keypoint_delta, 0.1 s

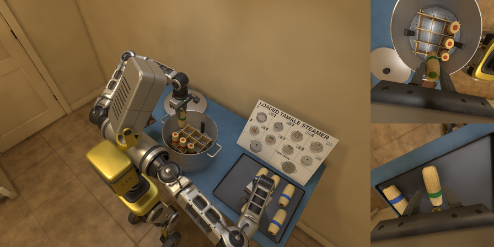R 305 1032 365, 0 100 0, -64 0 77, 55. L -33 821 746, 0 100 0, -67 0 -75, 35. Base. Camera 1109, -1 77 64, 100 2 0

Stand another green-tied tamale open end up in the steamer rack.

R499515501 L503525499500499503493500497 B500500500
